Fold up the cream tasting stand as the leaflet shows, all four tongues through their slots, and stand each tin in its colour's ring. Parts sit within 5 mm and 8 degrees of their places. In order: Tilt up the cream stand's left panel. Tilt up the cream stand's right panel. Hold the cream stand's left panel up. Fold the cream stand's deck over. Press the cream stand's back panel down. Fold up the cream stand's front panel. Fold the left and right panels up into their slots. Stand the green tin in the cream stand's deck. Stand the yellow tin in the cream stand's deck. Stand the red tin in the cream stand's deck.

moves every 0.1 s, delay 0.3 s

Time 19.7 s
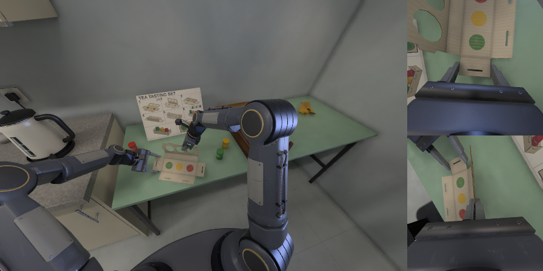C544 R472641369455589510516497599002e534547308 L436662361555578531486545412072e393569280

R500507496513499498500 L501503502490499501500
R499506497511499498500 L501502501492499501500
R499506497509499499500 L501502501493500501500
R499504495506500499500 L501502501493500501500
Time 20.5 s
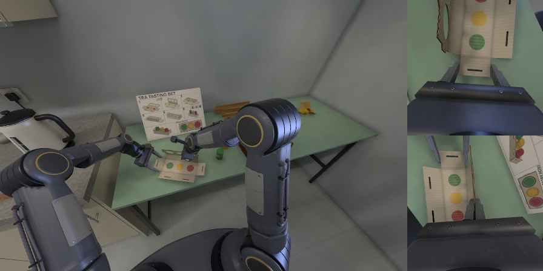C544 R471647367461582541514461591002e529543299 L436665363551586507485517403072e403572292

R499506491 L501502500492499501500
R500504498
R501501505 L501499501499499500500
R502502511
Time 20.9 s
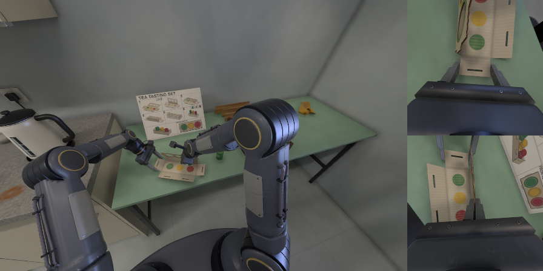C544 R471649363460581543514459590002e527542298 L436667363550587494485502401072e407576298

R502504514498500500500
R502507514
R502510513499500500500
R502511510499500500500
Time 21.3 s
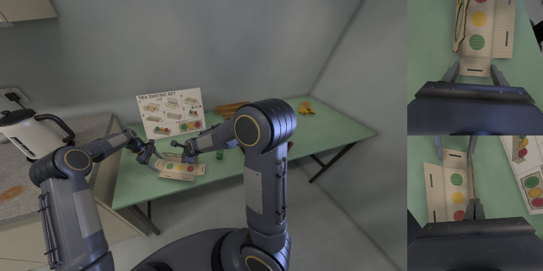C544 R471650366460582542513460591002e528544301 L436667364549587493486500401072e408578299

R501510507499500500523
R501506503
hold
hold
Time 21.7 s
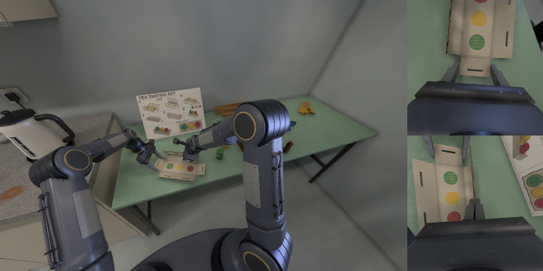C544 R472654371459582539513463592002e530547307 L436667364549587493486500401072e408577299

hold
hold
hold
hold
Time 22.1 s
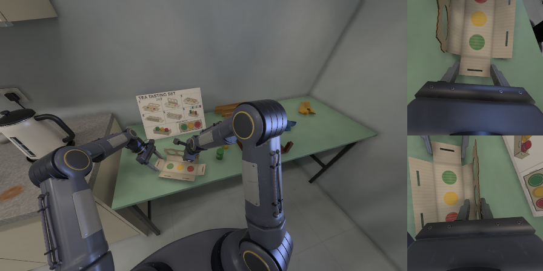C544 R472655372459583539513463592025e529548309 L436667363549587493486500401072e408577299

hold
R499485503495500500540
R499469507490500501500e512496496
R499462510486500502500e514499501
